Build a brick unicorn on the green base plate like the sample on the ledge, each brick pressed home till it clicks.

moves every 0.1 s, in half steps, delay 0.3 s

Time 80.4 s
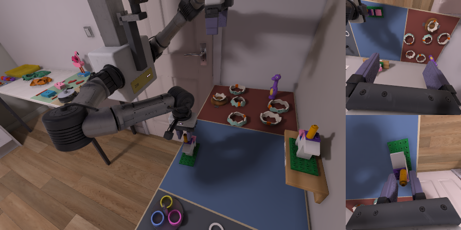C538 R498622364500600501406500534028e426563327 L537537408500600500547500588094e522523481

R472426483500500500540
R452436469500500500540e438484493
R434454461500500500540e420496492
R425472453500500500540
R423484454501500502540
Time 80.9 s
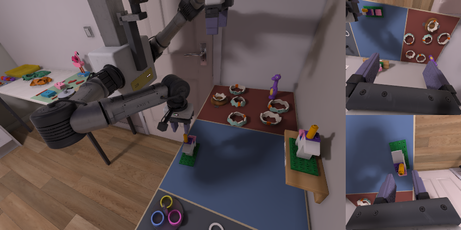C538 R492607360500600501406500534045e418559326 L537537408500600500547500588094e522523481

R437490462
R458494473
R480496486
hold
hold
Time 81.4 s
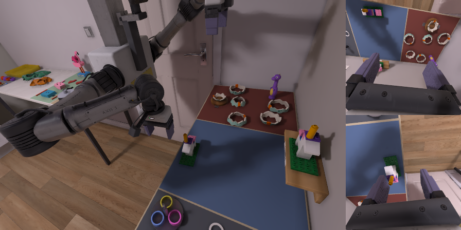C538 R475602350500600501406499534077e398564325 L536537408499600500547500588094e522523481

hold
hold
hold
hold
hold
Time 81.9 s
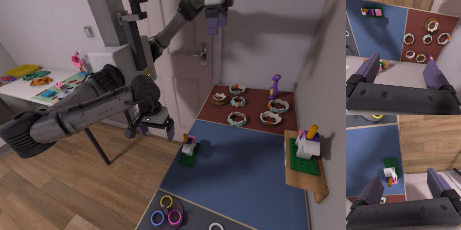C538 R475602350500600501406499534094e397564325 L537537408500600500547500588094e522523481

hold
hold
hold
hold
hold
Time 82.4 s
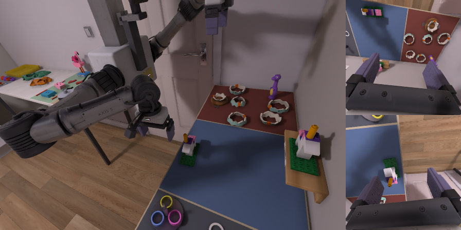C538 R475602350500600501406499534094e397564325 L537537408500600500547500588094e522523481

done
